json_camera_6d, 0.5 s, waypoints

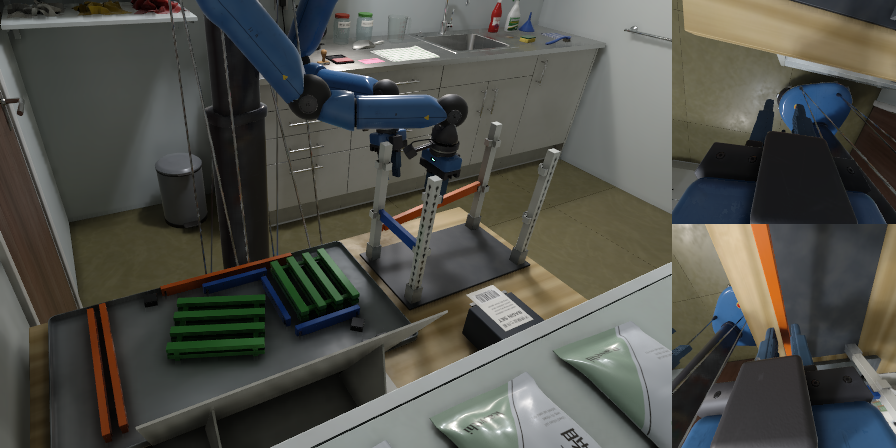R 246 -70 1172, -6 83 56, 47 52 -71, 22. L 156 -144 1332, 11 92 38, -87 27 -42, 29. Base. Camera 730, 5 -83 -56
{"right": {"position": [0.246, -0.070, 1.172], "rotation": [0.879, -0.223, 0.421, 0.473, 0.516, -0.714], "gripper": 0.022}, "left": {"position": [0.156, -0.144, 1.332], "rotation": [0.490, 0.280, -0.826, -0.865, 0.272, -0.421], "gripper": 0.029}, "base": [0.000, 0.000, 0.000]}

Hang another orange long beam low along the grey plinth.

{"right": {"position": [0.243, -0.111, 1.129], "rotation": [0.907, -0.208, 0.365, 0.418, 0.533, -0.735], "gripper": 0.022}, "left": {"position": [0.156, -0.144, 1.332], "rotation": [0.490, 0.280, -0.826, -0.865, 0.272, -0.421], "gripper": 0.029}, "base": [0.000, 0.000, 0.000]}
